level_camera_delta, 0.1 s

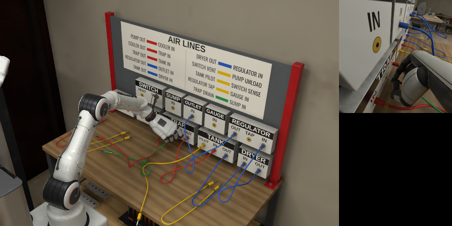R 32 1190 1656, 28 89 36, 79 1 -62, 0, tips 20 50 154, 27 78 157, 9 64 89, -14 61 79, -31 59 72. Base. Camera 1251, 0 53 85, 100 0 0

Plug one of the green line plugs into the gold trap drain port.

R502500503500499500500t505518492i503481487m500500500r500500500l501499501 B500500500
